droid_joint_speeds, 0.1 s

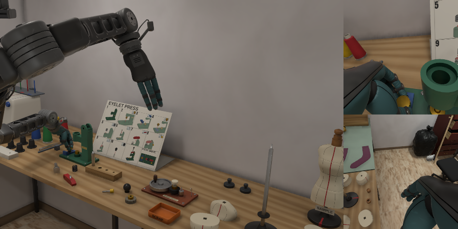R joints 121 11 -99 78 -85 97 -34, 577 12 526, 25 40 -88, 28 -90 -33, 96, tips 15 -12 123, 21 106 124, 4 106 125, -13 107 122. L joints -26 20 64 88 32 -58 31, 168 773 45, 28 -13 -95, -11 -99 10, 19, tips 20 -29 124, 23 -64 125, 5 -62 124, -10 -43 56. Torso joints 415. Base. Camera 543 -1082 784, 8 96 -28, 100 -8 3

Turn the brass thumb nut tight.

[0.00, 0.00, 0.00, 0.00, 0.00, 0.00, 0.00, 0.00, 0.000, 0.000, 0.000, 0.000, 0.000, 0.000, 0.000, 0.000, 0.000, 0.000, 0.000, 0.000, -0.18, 0.20, -0.03, -0.22, 0.70, 0.08, -0.76, 0.97, 0.000, 0.000, 0.000, 0.000, 0.000, 0.000, 0.000, 0.000, 0.000, 0.000, 0.000, 0.000, -0.001, 0.000, 0.000, 0.00]
